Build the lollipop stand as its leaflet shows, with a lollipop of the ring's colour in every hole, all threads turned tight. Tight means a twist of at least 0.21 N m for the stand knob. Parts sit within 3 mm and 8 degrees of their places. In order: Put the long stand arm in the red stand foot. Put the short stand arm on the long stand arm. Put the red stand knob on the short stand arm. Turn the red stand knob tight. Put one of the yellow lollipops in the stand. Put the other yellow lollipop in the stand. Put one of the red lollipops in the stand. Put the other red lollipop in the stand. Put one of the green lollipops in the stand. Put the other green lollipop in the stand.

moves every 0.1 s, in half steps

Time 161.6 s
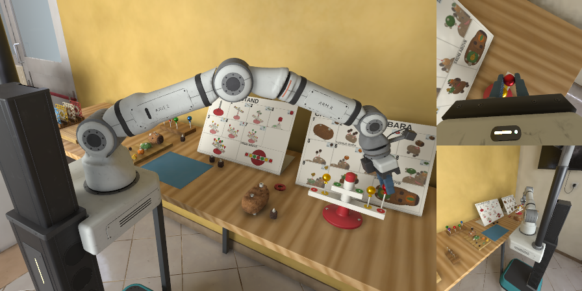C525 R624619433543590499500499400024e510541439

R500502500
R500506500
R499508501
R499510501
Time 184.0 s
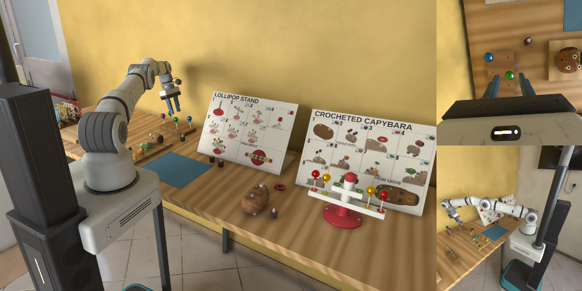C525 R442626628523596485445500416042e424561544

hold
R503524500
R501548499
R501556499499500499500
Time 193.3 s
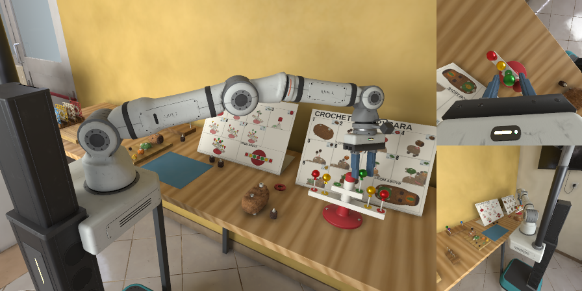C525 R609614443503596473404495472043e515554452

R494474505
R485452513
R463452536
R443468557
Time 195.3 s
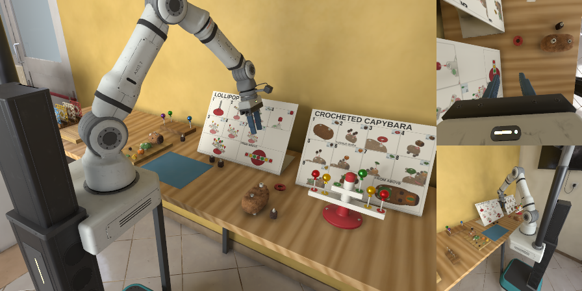C525 R536608519525596485452499412043e464497481

R421504583501466499500
R421504583501468499500
R421502583501468499500
R420504581501468499500
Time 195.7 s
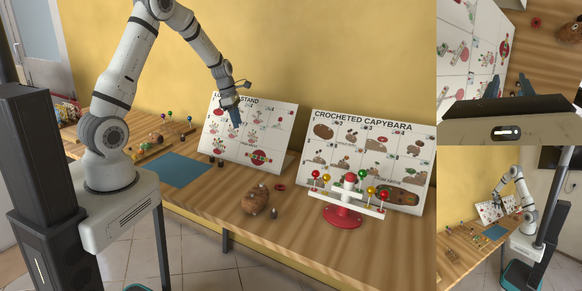C525 R520609535529595491472500404043e455495486

R420504581501468499500
R421504583501466499500
R421504583501466499500
R419504584501468499500
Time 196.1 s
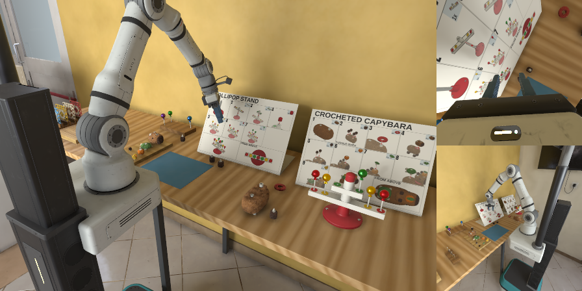C525 R501610556532595501500501400043e447495493

R419504584501468499500
R419504584501466499500
R420504581501466499500
R420504581501468499500
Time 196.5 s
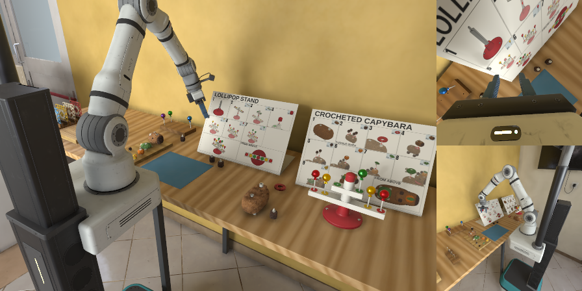C525 R483611574533594509525501403043e439497500

R419504584501468501500
R421504585501466501500
R425506587501466499500
R428508590503468497500
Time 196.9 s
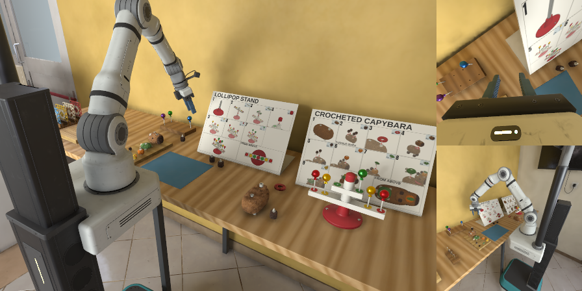C525 R466612593530594517548501412043e433502508

R435514595501468499500
R441516599501466499500
R444516602501466499500
R444516602501466499500
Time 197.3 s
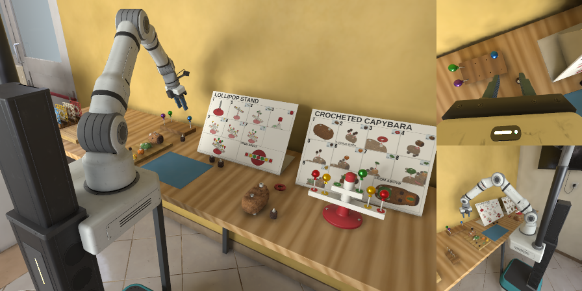C525 R454615612527593524566500425043e428512520

R446518601501466499500
R446518601501468499500
R446516601501474499500
R446516601501480499500
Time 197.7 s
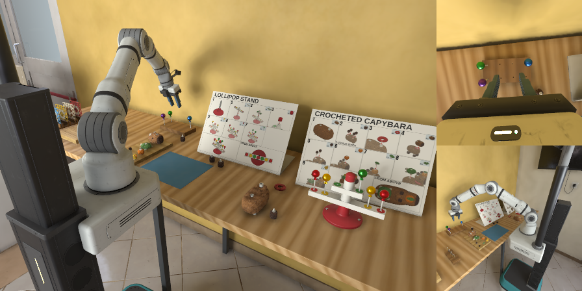C525 R441619637521593530582499443043e424527532

R449520595503488500500
R455522587
R466524569
R477528546
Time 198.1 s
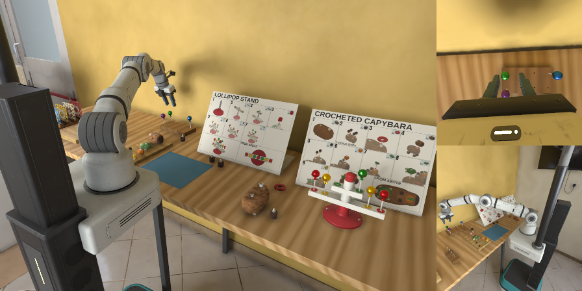C525 R432624654520593531584500446043e419553543

R489522524
hold
hold
hold
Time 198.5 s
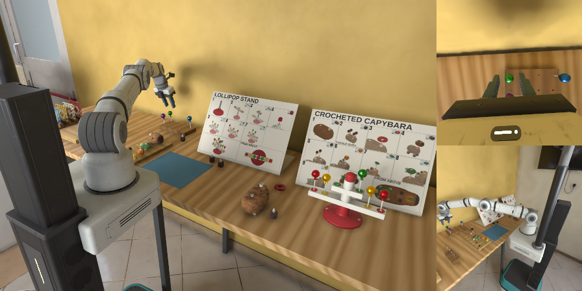C525 R431626656520593531584500446043e419562545

R500524500
R497548500501498499500
R499556499
R499546499500500500500
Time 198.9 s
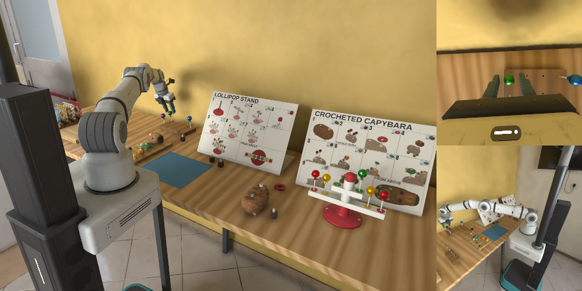C525 R430636656520593532585500447043e418564545

R500526500
R500510500
hold
hold
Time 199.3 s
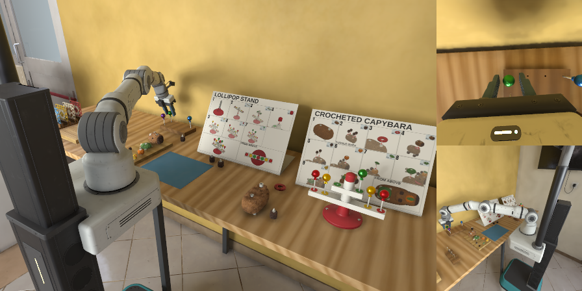C525 R430638656520593532585500447043e419566546

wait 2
R500498500500500500460
R500498500500500500460
R499500499500500500460
R499500499500500500466
